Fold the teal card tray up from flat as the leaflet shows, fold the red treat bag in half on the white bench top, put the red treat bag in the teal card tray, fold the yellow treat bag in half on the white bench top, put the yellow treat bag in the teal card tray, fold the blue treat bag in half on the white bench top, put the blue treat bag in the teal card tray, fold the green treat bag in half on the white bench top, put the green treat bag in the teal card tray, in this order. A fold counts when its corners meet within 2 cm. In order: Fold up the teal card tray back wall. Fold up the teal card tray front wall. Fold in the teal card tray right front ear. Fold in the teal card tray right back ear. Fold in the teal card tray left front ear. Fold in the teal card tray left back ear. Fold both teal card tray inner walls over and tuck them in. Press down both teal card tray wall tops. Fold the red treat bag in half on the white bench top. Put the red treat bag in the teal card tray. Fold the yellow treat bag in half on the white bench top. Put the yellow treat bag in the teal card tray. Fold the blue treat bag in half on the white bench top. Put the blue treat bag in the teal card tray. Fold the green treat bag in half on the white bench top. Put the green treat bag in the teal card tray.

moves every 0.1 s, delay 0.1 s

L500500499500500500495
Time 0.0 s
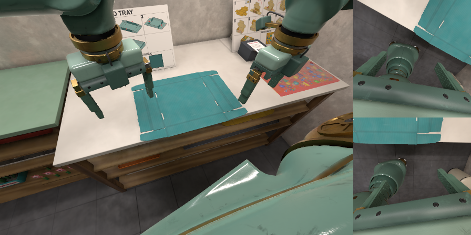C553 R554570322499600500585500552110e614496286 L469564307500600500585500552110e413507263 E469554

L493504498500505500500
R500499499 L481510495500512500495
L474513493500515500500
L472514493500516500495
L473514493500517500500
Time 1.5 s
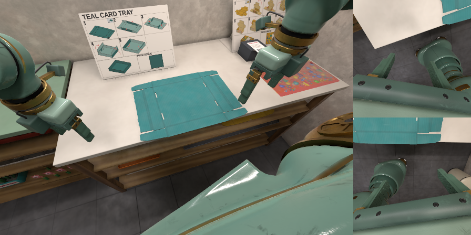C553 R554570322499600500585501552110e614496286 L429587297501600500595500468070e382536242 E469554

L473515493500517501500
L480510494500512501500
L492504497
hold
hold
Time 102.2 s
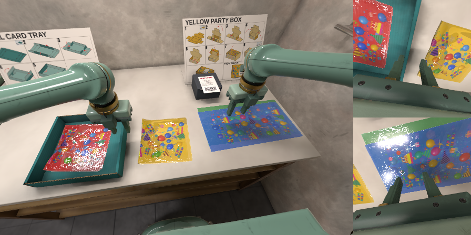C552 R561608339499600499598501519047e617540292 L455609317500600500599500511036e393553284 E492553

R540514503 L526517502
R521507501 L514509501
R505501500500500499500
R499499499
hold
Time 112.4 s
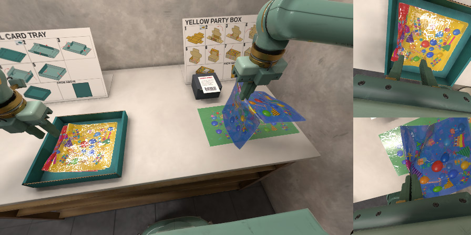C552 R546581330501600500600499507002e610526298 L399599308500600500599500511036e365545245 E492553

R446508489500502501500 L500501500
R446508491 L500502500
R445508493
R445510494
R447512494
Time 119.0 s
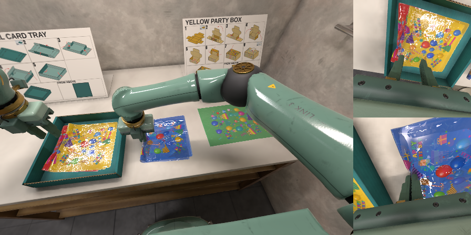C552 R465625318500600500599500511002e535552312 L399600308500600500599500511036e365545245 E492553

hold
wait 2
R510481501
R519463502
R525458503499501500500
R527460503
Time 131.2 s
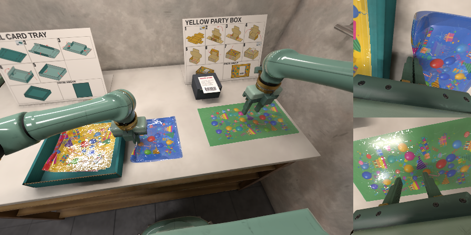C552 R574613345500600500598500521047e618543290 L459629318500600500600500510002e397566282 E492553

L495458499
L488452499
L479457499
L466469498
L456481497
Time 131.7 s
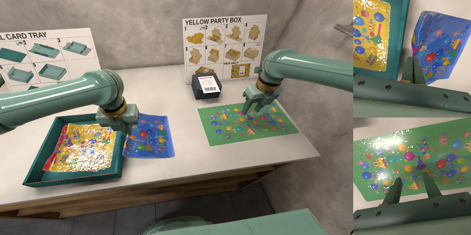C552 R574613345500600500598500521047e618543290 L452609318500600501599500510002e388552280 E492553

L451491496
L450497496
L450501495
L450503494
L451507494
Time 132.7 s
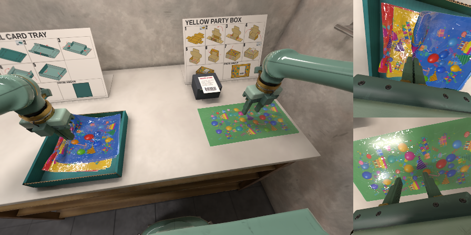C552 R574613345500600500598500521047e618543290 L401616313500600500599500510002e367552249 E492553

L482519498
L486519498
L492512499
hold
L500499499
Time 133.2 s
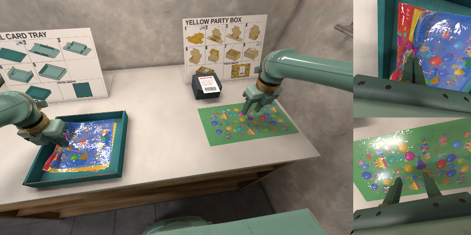C552 R574613345501600500598500521047e619543290 L393625312500600500600500510002e367554247 E492553

hold
hold
hold
L498499499500499500511
R501502499 L497496499
R503519500500501500500 L498480499500500500500
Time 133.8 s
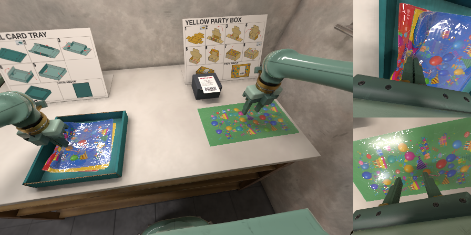C552 R574613345500600500598500521047e618543290 L392624312500600500599500511013e366553246 E492553

R506535500 L501463499500501500514
R504530500500501500500 L506456497
R501518499 L510456494500500500509
R500510499 L515459490
R500506500 L519465487499500500500
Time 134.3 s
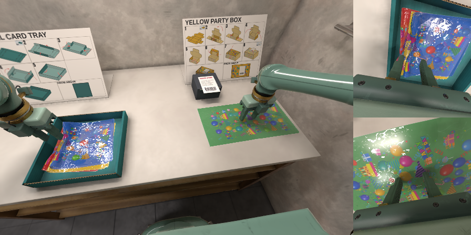C552 R576626345501600499598500520047e617549291 L395604310500600501599500510036e365546244 E492553

R500503500 L513479491
R501502499 L504493497
hold
hold
hold
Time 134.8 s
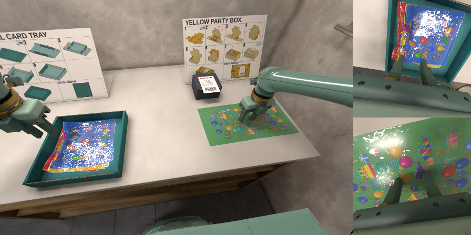C552 R575627345500600500598500520047e617549291 L400597307500600500599500510036e364544244 E492553

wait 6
R500501499500500500500
R500502499500500500497
hold
R501501499499500500496
hold
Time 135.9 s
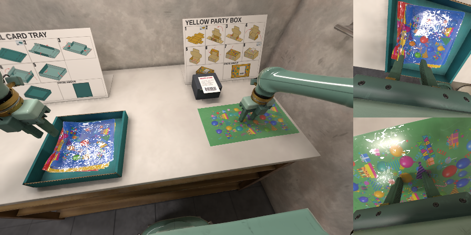C552 R575627345499600500598501519040e617549290 L400597307500600500599500510036e364544244 E492553

R501502499500500500494
hold
hold
hold
R500502499500500499492
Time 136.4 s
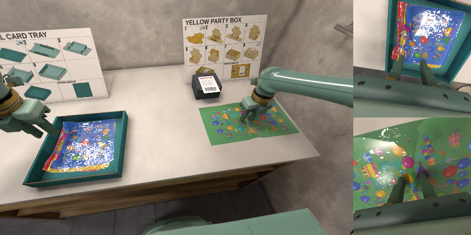C552 R575627345499600500598501520034e617549290 L400597307500600500599500510036e364544244 E492553

hold
hold
hold
R501501499499499500490
R501502499499499500490
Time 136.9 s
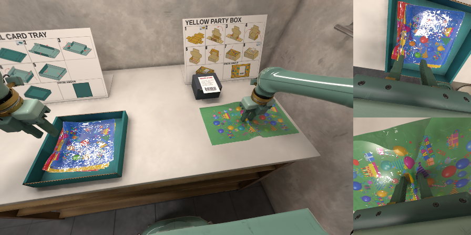C552 R575627345499600500598501520016e617549290 L400597307500600500599500510036e364544244 E492553

R500502500500500500500
hold
R501501499500500500492
R501501499500500500492
R500502500500500500495
hold
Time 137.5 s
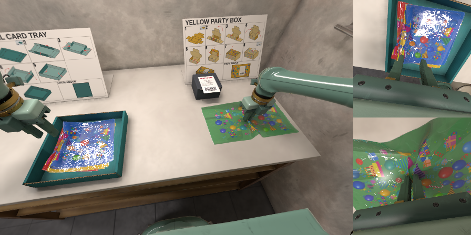C552 R576627345499600500598501520002e617549290 L400597307500600500599500510036e364544244 E492553

hold
R500501499
hold
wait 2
L498515507500500500483
L495531513500500500464
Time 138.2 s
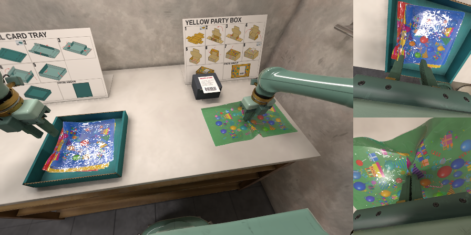C552 R575627345499600500598501520002e617549290 L399597308500600500599500510036e365545245 E492553

L495538512
L495538508
L495539504
L494537501
L493527499
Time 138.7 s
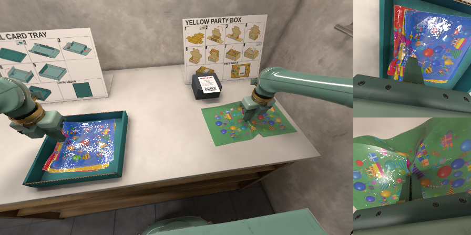C552 R575627345499600500598501520002e617549290 L396619312500600499599500510000e367553248 E492553

L491515499
L491510499
L492509499
L495507499
L498505499
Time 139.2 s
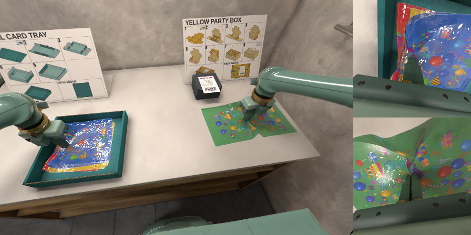C552 R576627345499600500598501520002e617549290 L392627312500600500599500510000e367555247 E492553

hold
hold
L500501500
hold
hold
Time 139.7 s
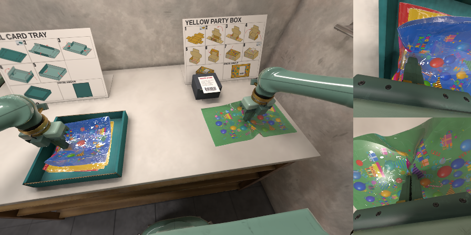C552 R575627345499600500598501520002e617549290 L392627312500600500599500510000e367555247 E492553

hold
hold
hold
hold
L500487499500500500510
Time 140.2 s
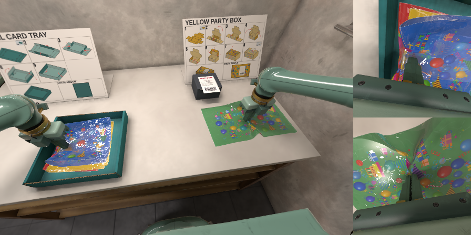C552 R575627345499600500598501520002e617549290 L392627312500600500599500510000e367555247 E492553

L501471499500500500515
L505457497
L508450494500500500521
L515449490
L520455488
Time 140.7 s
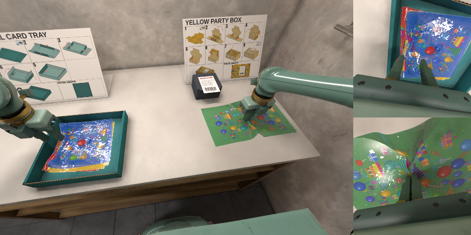C552 R576627345499600500598501520002e617549290 L396605309500600501599500510036e365547244 E492553

L515473491
hold
hold
L500500500499500500500
hold
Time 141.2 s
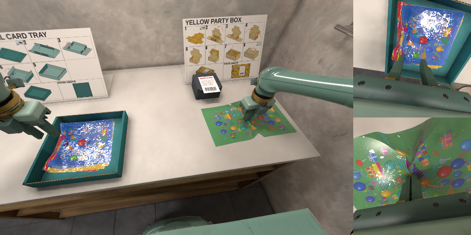C552 R576627345499600500598501520002e617549290 L399598307500600500599500510036e364545244 E492553

hold
R500479500 L500500500
R500456500500501499500 L500501501
R499447500
R499447500
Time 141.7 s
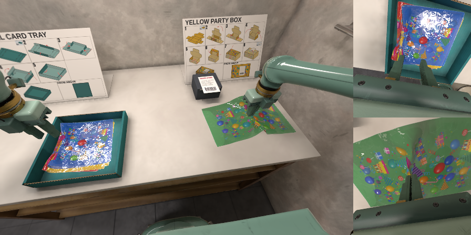C552 R575612345500600501598500519002e619543289 L399598307500600500599500510036e364545244 E492553

R499447500499501500500 L500501500
R498447500499502500500 L500502500
R495448497499503499500 L499501500
R490451493499504499500 L499501500500499500500
R477465487499506500500 L500501500
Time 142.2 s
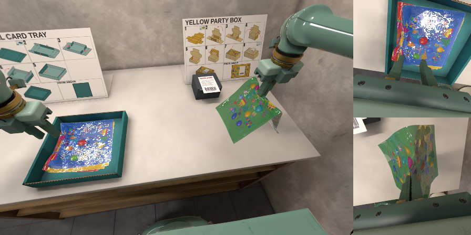C552 R573584344500600500599500515002e620533288 L399599307500600500599500511036e365545244 E492553

R464481481500506500500 L500501500
R456493479500505500500 L500501500
R452501480500504501500e482490517 L500501500
R451506481500504501500 L500501500
R451506481500504501500 L499501501
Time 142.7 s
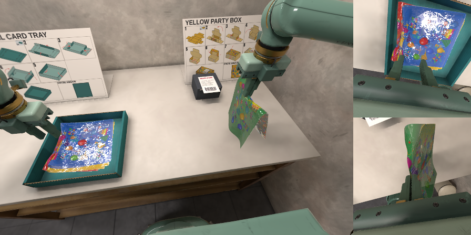C552 R550581333501600500600499506002e612527296 L399600308500600500599500511036e365545245 E492553

R451507482
R450507485500501501500 L500501500
R450507489
R449508493
R449510495
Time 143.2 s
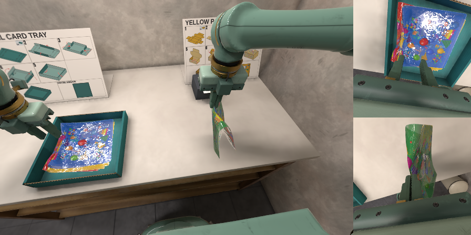C552 R522585326501600499600499503002e592525309 L399600308500600500599500511036e365546245 E492553

R449512495
R450515495
R452518495
R454523494
R457528494501499501500e458523506
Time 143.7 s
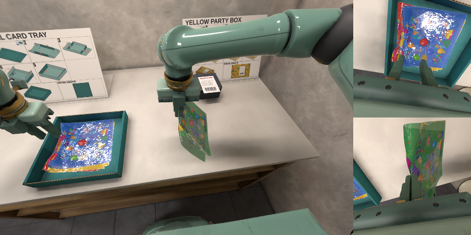C552 R495595323501600499600499503002e566529317 L399600308500600500599500511036e365546245 E492553

R461533494501497501500
R464536494501496501500
R466538494501496500500
R468539494501496500500
R472536495501497501500
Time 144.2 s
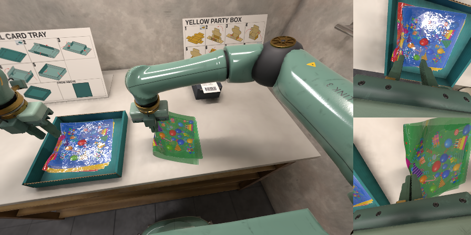C552 R475615320502600499600499509002e545544316 L399600308500600500599500511036e365546245 E492553

R477530496501498501500
R481521497
R484513498
R491506500
hold
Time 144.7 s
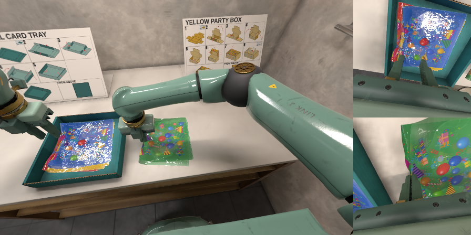C552 R466625318501600500599499511002e535552312 L399600308500600500599500511036e365546245 E492553

hold
hold
hold
hold
R498500499
R495499499500500500511
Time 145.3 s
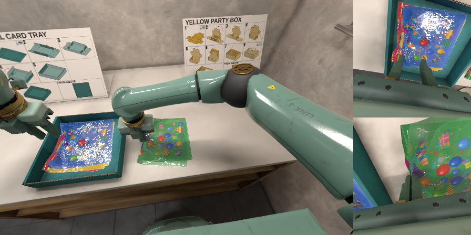C552 R465625318501600500599499511002e534552312 L399600308500600500599500511036e365546245 E492553

R495498499
R498495499
R500482497
R502470493500499500496
R506475481
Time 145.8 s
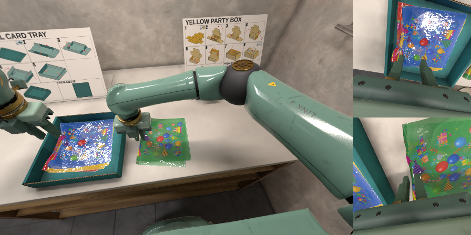C552 R464618317500600500599500512007e534547312 L399600308500600500599500511036e365546245 E492553

R508488468500499500493
R508500463500498500500
R507506466499497500500
R504505478
R501502492
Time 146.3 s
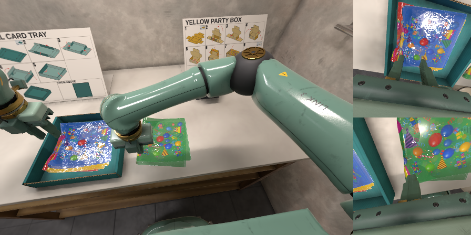C552 R468617301500600500599500515000e537545314 L399600308500600500599500511036e365546245 E492553

hold
hold
R499512499
R498523499
R499522500
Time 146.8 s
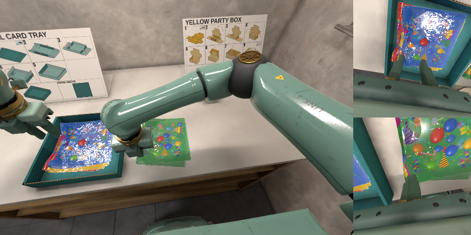C552 R467622300501600499599499515000e536548313 L399600308500600500599500511036e365546245 E492553

R500515500
R500508499
hold
R500500500
hold
hold
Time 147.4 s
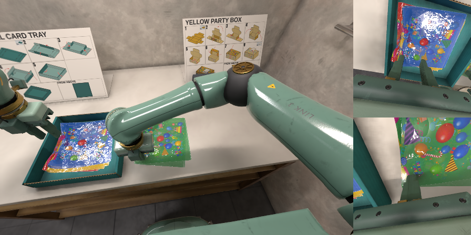C552 R467626300500600499599500515000e535551312 L399600308500600500599500511036e365546245 E492553

hold
hold
hold
R500501499
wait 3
R500501500
R499501500500501500500
R497501499500503500500
R494501499500504500500
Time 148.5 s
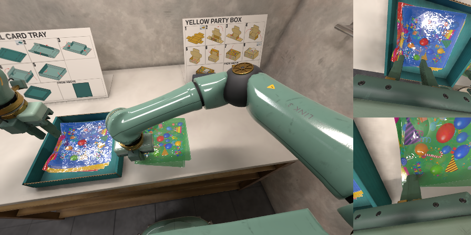C552 R466627300500600499599500513000e535552312 L399600308500600500599500511036e365546245 E492553

R492500498500505500500
R492501498501505500500
R492501499501505500500
R492501498500505500500
R493501498500505500500
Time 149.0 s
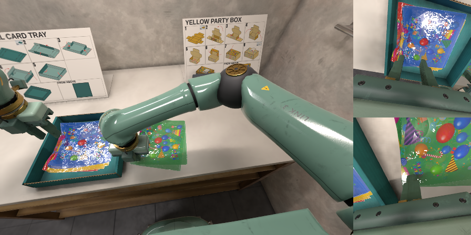C552 R462627300500600500600500504000e530552310 L399600308500600500599500511036e365546245 E492553

hold
hold
R500501500
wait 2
R503501500500499500500
R507501501499496501500
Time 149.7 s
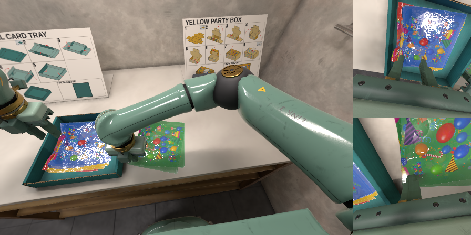C552 R461627299500600500600500501000e530551310 L399600308500600500599500511036e365546245 E492553

R512501502499493500500
R517501503500492500500
R519501503500491500500
R518501503500491499500
R514501502500493499500
